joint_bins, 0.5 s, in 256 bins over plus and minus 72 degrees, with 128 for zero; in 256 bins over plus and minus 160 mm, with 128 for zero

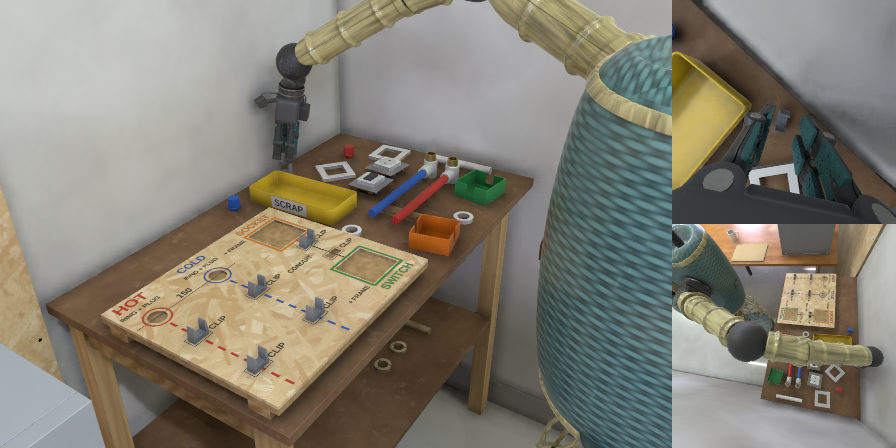R joints 114 27 24 64 -36 -49 -18, 972 -398 71, 16 6 -99, 41 -91 1, 34. Torso joints 615. Base. Camera 10 809 739, 48 -72 -50, -84 -54 -3

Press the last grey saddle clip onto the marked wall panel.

126 127 128 127 128 130 128 78 128 128 128 128
